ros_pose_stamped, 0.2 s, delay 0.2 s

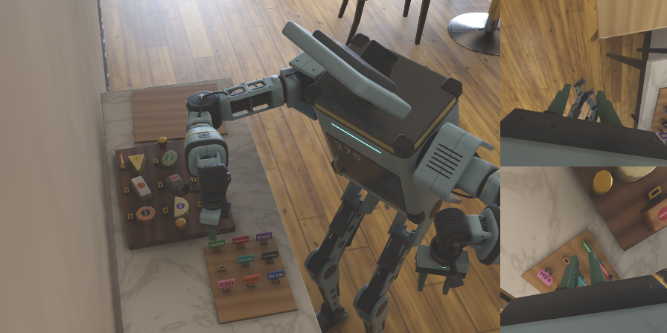R 545 -154 101, 0 -1 -100, -81 -58 0, 19. L 328 392 182, 0 0 -100, 59 -81 0, 48. Base. Camera 1306 750 1441, -52 -52 -68, -72 70 1
right_pose: {position: {x: 0.5446, y: -0.1539, z: 0.1008}, orientation: {x: 0.890, y: -0.456, z: 0.003, w: 0.004}}
right_gripper: {position: 0.0190}
left_pose: {position: {x: 0.3283, y: 0.3916, z: 0.1819}, orientation: {x: -0.950, y: -0.312, z: 0.000, w: 0.002}}
left_gripper: {position: 0.0479}
base: {forward: 0.0000, left: 0.0000, turn_left: 0.000}

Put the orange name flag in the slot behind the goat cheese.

right_pose: {position: {x: 0.5476, y: -0.0350, z: 0.0989}, orientation: {x: 0.948, y: -0.318, z: 0.003, w: 0.001}}
left_pose: {position: {x: 0.3282, y: 0.3916, z: 0.1818}, orientation: {x: -0.950, y: -0.312, z: 0.000, w: 0.001}}
base: {forward: 0.0000, left: -0.0001, turn_left: 0.000}
